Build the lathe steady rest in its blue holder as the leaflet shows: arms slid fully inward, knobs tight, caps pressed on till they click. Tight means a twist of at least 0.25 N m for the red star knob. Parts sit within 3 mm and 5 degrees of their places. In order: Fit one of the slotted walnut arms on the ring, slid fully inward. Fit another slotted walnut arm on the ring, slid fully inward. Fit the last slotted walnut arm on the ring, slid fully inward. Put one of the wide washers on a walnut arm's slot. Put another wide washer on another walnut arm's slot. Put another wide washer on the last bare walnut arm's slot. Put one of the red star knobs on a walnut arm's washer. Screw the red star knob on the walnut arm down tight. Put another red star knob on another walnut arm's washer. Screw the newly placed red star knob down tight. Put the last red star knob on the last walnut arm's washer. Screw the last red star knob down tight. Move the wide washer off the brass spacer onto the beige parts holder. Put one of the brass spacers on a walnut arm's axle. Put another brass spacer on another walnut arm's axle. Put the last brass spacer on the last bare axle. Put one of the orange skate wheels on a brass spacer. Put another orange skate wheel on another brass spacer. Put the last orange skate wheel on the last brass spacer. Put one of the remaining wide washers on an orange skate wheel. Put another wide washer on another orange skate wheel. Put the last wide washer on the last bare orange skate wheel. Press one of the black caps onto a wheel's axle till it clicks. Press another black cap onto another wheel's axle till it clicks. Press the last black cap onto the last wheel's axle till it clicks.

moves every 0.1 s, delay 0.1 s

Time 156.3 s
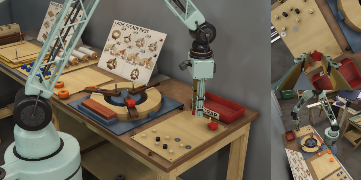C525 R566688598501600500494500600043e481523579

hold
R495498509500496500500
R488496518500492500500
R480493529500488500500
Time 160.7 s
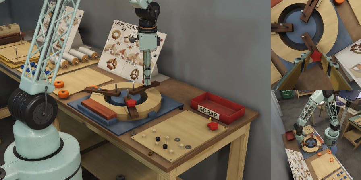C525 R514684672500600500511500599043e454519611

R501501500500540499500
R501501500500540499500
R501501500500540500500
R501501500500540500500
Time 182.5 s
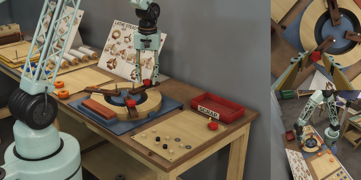C525 R514685672500600500401500513058e454519611

R500500500500461500500
R500500500500461499500
R500500500500461499500
R500500500500461500500
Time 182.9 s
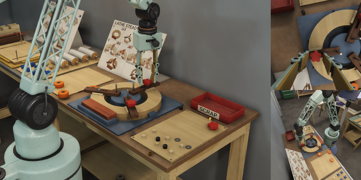C525 R514685672500600500415500447058e454519612

R500500500500461500500
R500500499500461500500
R500500499500461500500
R501500500500461500500
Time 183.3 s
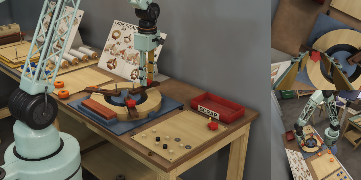C525 R515685672500600500453500412058e454519611

R500500500500461500500
R500500500500461500500
R500500500500460500500
R500500500500461500500
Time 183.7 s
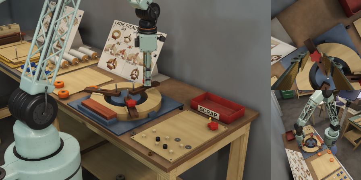C525 R515685672500600500520500402058e454519611

R500500500500472500500
R500500500500488500500
hold
hold
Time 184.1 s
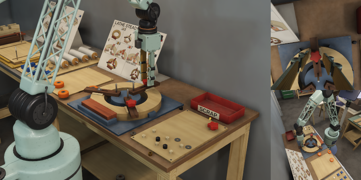C525 R515685672500600500544500410058e454519612

R500500500500500500476
hold
hold
hold
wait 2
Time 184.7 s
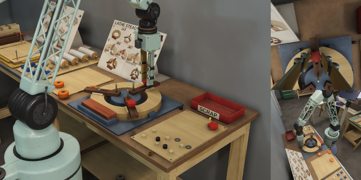C525 R515685672500600500544500410043e454519612

R500500500500504500500
R500500500500519500500
R500500500500533500500
R500500500500539500500
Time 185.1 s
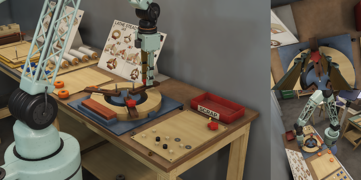C525 R515685672500600500526500403043e454519611

R500500500500540500500
R500500500500539500500
R500500500500539500500
R499500500500539500500
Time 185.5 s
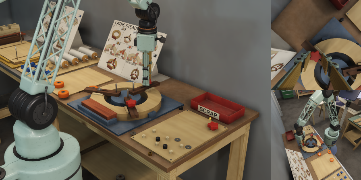C525 R514685672500600500466500406043e454519611

R499500500500540500500
R500500500500540500500
R500500500500539500500
R500500500500539500500
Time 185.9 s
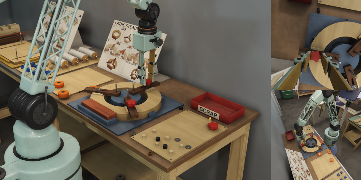C525 R514685672500600500423500436043e454519611

R500500500500539500500
R500500500500539500500
R500500500500540500500
R500500500500540500500
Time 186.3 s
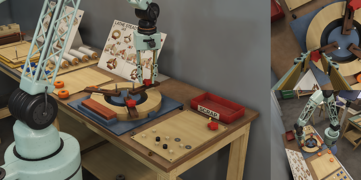C525 R514685672500600500400500499043e454519612

R500500500500539500500
R500500500500539500500
R500500500500540500500
R500500500500539500500
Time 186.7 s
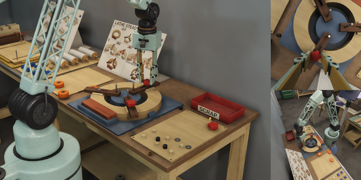C525 R514685672500600500417500556043e454519612

R500500500500539500500
R500500500500539500500
R500500500500539500500
R500500500500539500500
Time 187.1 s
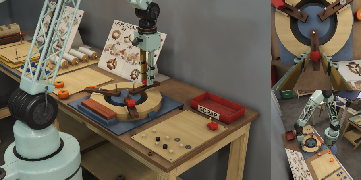C525 R514685672500600500457500590043e454519612

R500500500500540500500
R500500500500540500500
R500500500500539500500
R500500500500539500500
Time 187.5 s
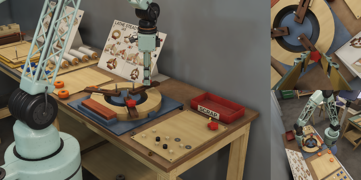C525 R515685672500600500524500597043e454519612

R500500500500540500500
R500500500500539500500
R500500500500539500500
R500500500500540500500
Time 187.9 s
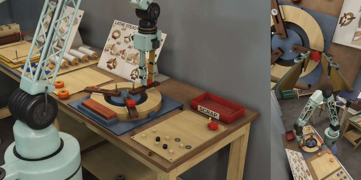C525 R515685672500600500569500572043e454519612

R500500500501540500500
R500500500501539500500
R500500500500539500500
R500500500500539500500
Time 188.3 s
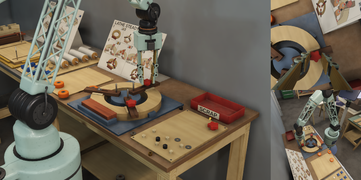C525 R515685672500600500598500519043e454519612

R500500500500539500500
R500500500500540500500
R500500500500533500515
R500500500500517500500
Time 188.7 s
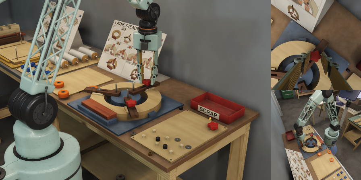C525 R515685672500600500591500460043e454519612

hold
R500500500500500500500
R500500500500494500500
R500500500500478500500
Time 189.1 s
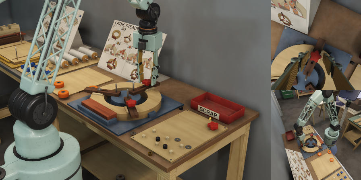C525 R515685672500600500585500447058e454519612

R500500500500465500500
R500500500500461500500
R500500500500461500500
R499500500500461500500
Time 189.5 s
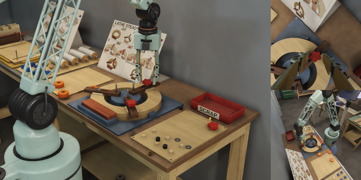C525 R515685672500600500599500488058e454519612

R499500500500461500500
R500500500500461500500
R500500500500461500500
R500500500500460500500
